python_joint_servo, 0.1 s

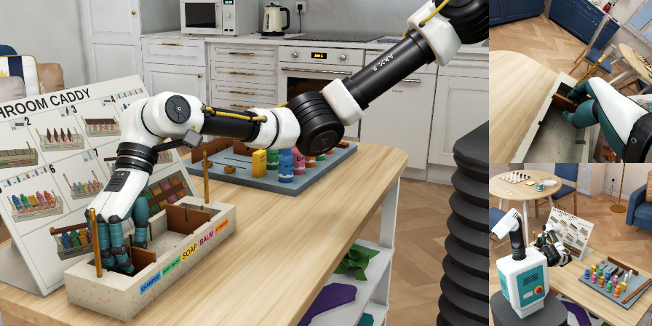R joints 35 40 73 57 -73 -22, 580 -479 44, 1 16 -99, 97 22 5, 14, tips 15 32 124, 23 62 126, 6 62 125, -10 40 65, -22 39 59. Torso joints 294. Base. Camera 978 103 429, -71 -63 -32, -66 75 -1
arm.servo_j([0.613, 0.693, 1.268, 0.997, -1.268, -0.387])
arm.gripper.move(0.014)
arm.move_thumb(0.015, 0.032, 0.124)
arm.move_index(0.023, 0.062, 0.126)
arm.move_middle(0.006, 0.062, 0.125)
arm.move_ring(-0.010, 0.040, 0.065)
arm.move_little(-0.022, 0.039, 0.059)
torso.move(0.294)
base.move(0.000, 0.000, 0.000)

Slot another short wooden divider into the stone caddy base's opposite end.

arm.servo_j([0.617, 0.696, 1.275, 0.998, -1.274, -0.384])
arm.gripper.move(0.015)
arm.move_ring(-0.010, 0.041, 0.067)
arm.move_little(-0.021, 0.039, 0.060)
